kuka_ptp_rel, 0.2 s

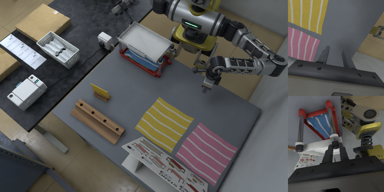R joints 99 134 -86 123 -42 101 -84, 153 -376 198, 10 71 -69, -99 14 0, 20. L joints 109 55 -91 114 106 -99 -29, 385 221 212, 0 0 -100, -100 -1 0, 41. Torso joints 336. Base. Camera 1036 213 1236, -39 -22 -89, -48 88 -1

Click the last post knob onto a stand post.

R: PTP_REL {A1 0.02, A2 0.06, A3 -0.36, A4 0.06, A5 -0.24, A6 -0.19, A7 -0.22}
R: GRIP(0.0)
